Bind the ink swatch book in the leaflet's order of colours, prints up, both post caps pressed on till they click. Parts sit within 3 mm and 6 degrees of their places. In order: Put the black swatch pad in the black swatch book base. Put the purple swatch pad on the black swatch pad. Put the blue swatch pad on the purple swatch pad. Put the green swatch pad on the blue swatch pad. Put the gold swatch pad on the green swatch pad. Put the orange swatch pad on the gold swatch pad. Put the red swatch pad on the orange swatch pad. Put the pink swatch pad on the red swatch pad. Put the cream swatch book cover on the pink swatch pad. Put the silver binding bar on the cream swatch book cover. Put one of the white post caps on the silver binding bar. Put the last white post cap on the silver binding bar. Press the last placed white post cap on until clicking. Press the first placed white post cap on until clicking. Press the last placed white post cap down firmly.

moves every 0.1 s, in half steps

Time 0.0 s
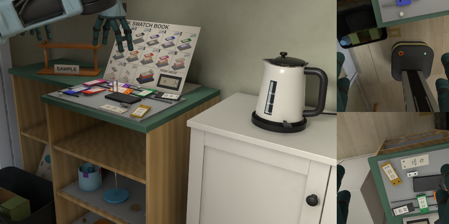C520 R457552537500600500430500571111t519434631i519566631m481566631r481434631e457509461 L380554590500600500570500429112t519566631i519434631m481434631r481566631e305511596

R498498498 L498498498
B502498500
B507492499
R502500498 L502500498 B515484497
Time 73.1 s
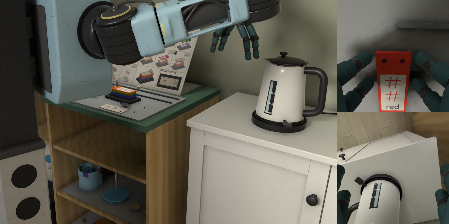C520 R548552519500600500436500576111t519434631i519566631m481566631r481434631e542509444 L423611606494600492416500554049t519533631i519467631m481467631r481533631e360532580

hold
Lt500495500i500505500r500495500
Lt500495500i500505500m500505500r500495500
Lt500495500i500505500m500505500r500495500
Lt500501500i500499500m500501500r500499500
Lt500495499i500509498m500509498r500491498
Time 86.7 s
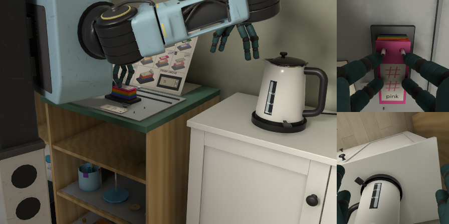C520 R548552519500600500436500576111t519434631i519566631m481566631r481434631e542509444 L456598593501600501562499579023t519520630i519480630m481480630r481520631e380528590

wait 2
Lt500496498i500508497m500508497r500492497
Lt500502500i500500499m500500499r500500499
Lt500509501i500491501m500491501r500509501
Lt500511501i500488501m500488501r500512501
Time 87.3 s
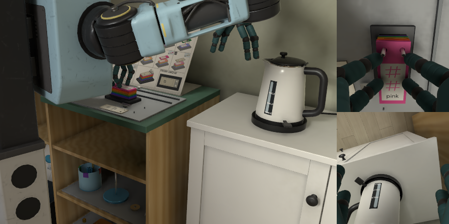C520 R548552519500600500436500576111t519434631i519566631m481566631r481434631e542509444 L456598592501600501561499579027t519522630i519479630m481479630r481521630e380528590

hold
hold
Lt500502500
hold
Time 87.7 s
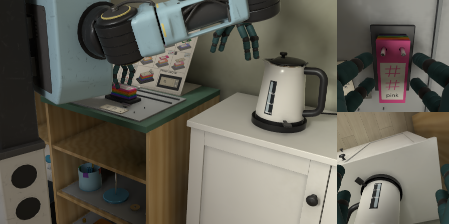C520 R548552519500600500436500576111t519434631i519566631m481566631r481434631e542509444 L456598592501600501562499579046t519531631i519469631m481469631r481531631e380528590

L498490498
L498474498
L499462496500504500500
L499462492500512502500
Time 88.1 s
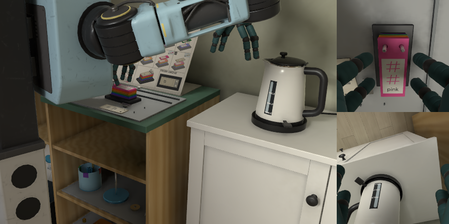C520 R548552519500600500436500576111t519434631i519566631m481566631r481434631e542509444 L455594592501600501562499578047t519532631i519469631m481469631r481532631e379527590

L500470488500528502500
L499484480500550502500
L500494472500570500500
L499498466500586500500e502494500
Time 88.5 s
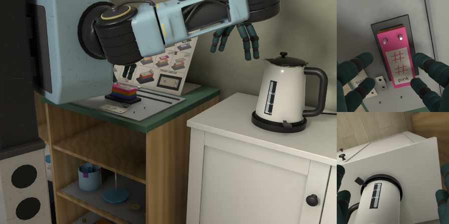C520 R548552519500600500436500576111t519434631i519566631m481566631r481434631e542509444 L456591590500600501580499560047t519532631i519469631m481469631r481532631e379527590

L499498462500594500500e506492501
L501498462500598502500
L501498462500598502500
L499500462500600500500
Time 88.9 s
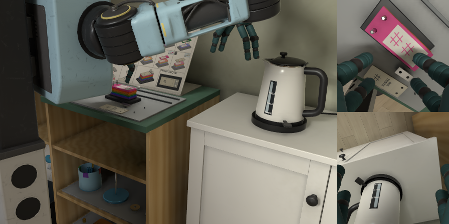C520 R548552519500600500436500576111t519434631i519566631m481566631r481434631e542509444 L456591583500600501600500498047t519532631i519469631m481469631r481532631e380526590

L499500462500600500500
L499500462500598500500
L499498462500598500500
L499498462500598502500e510492503
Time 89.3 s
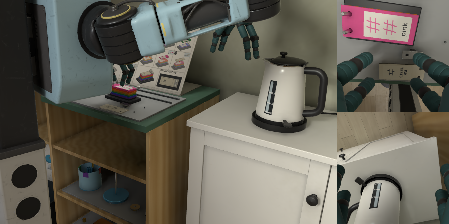C520 R548552519500600500436500576111t519434631i519566631m481566631r481434631e542509444 L456591576501600501581500442047t519532631i519469631m481469631r481532631e381526590

L501498462500600502500
L501500462500600502500
L501500462498600500500
L499500462498598500500
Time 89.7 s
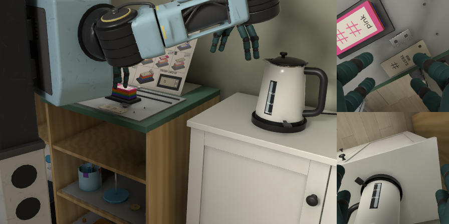C520 R548552519500600500436500576111t519434631i519566631m481566631r481434631e542509444 L456591570500600501540501408047t519532631i519469631m481469631r481532631e383525591

L499502462498598500500
L499510462500598500500
L499528464500596500500e525500505
L499552464500590500500
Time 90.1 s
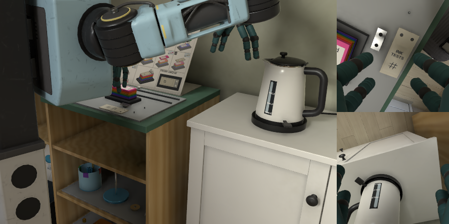C520 R548552519500600500436500576111t519434631i519566631m481566631r481434631e542509444 L456593564500600501482501402047t519532631i519469631m481469631r481532631e386526592

L498562470500574500500
L499556478498554500500
L498536488500532500500
L499518494500516500500
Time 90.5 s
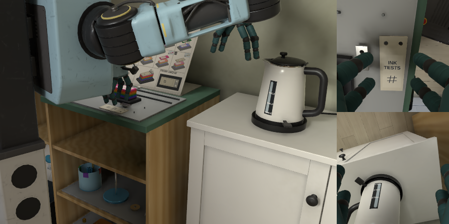C520 R548552519500600500436500576111t519434631i519566631m481566631r481434631e542509444 L456604560500600500446500416047t519532631i519469631m481469631r481532631e390528592

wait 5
L498500498
hold
hold
L498502498t500498500i500502500m500502500r500497500
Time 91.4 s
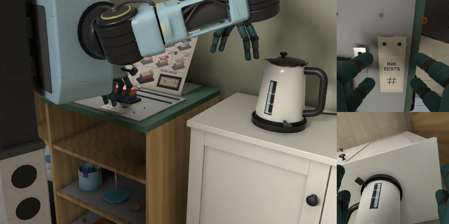C520 R548552519500600500436500576111t519434631i519566631m481566631r481434631e542509444 L456604560500600500445500416047t519532631i519469631m481469631r481532631e390528593

L498506498t500495499i500508499m500508499r500492498
L498512498t500499500i500502500m500502500r500498500
L498518498t500495499i500507499m500507499r500493499
L498524498t500499500i500502500m500502500r500498500
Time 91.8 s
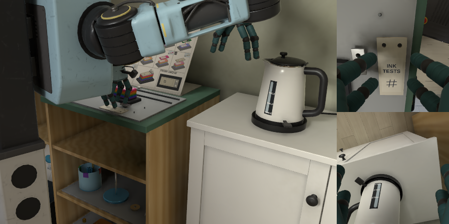C520 R548552519500600500436500576111t519434631i519566631m481566631r481434631e542509444 L456607560500600500445500416037t519527630i519474630m481474630r481526631e391529593

L498528498t500496500i500507499m500507499r500493499
L498526498t500500501i500498501m500498501r500502501
L500520498
hold
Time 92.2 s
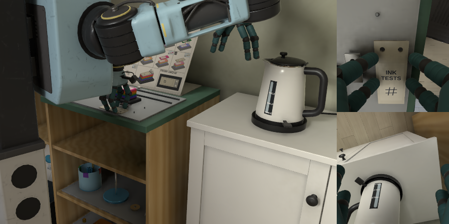C520 R548552519500600500436500576111t519434631i519566631m481566631r481434631e542509444 L456611560500600500445500416035t519526631i519475631m481475631r481525631e392530593

L500504498r500502500
hold
Li500497500m500498500
hold
Lt500495500i500504500m500504500r500495500
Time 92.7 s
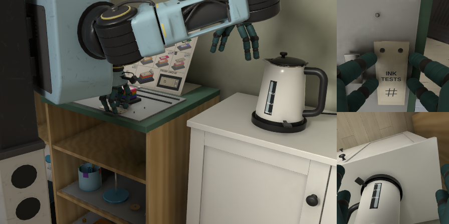C520 R548552519500600500436500576111t519434631i519566631m481566631r481434631e542509444 L456611560500600501445500416037t519527631i519473631m481473631r481527631e392530593

Li500499500m500499500
Lt500498500m500499500r500495500
Lt500498499i500503499m500503499r500498499
Lt500495498i500510498m500510498r500494498
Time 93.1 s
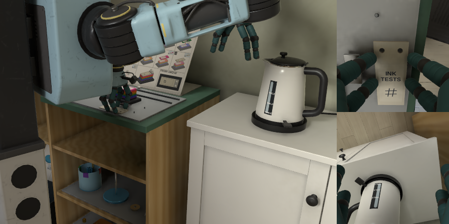C520 R548552519500600500436500576111t519434631i519566631m481566631r481434631e542509444 L456611560500600500445500416035t519525631i519473631m481473631r481524631e392531593

Lt500494498i500511498m500511498r500492498
Li500508499m500508499
Lt500495499i500506499m500506499r500492498
Lt500496500i500506499m500506499r500494499
Lt500496499i500507498m500508498r500492498
Lt500495499i500508498m500509498r500491498
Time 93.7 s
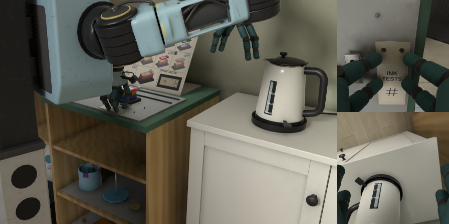C520 R548552519500600500436500576111t519434631i519566631m481566631r481434631e542509444 L456611560500600500445500417024t519519630i519480630m481479630r481519630e392530593

Li500509497m500510497r500491497
L498502500
L498494500
L498480500500498500500
L498454500500494498500
L498430502500488498500
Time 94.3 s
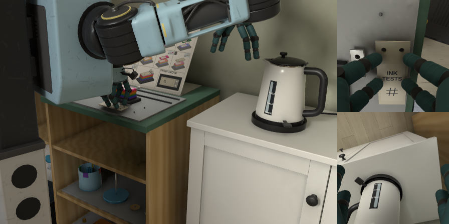C520 R548552519500600500436500576111t519434631i519566631m481566631r481434631e542509444 L456606560500600500447500415023t519519630i519480630m481480630r481519630e390530593

L497418508500470500500
L496416517500450502500
L498432527500426502500e479478495
L497452535500412500500e481484493
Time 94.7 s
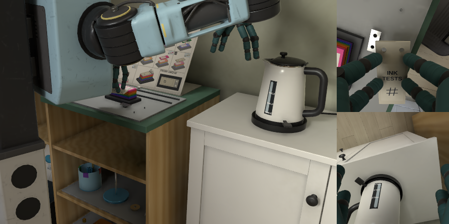C520 R548552519500600500436500576111t519434631i519566631m481566631r481434631e542509444 L455594563500600500470500405023t519519630i519480630m481480630r481519630e386526592

L497474539500402500500e483490494
L495488539500400500500
L495496537500398500500
L495498537500398500500
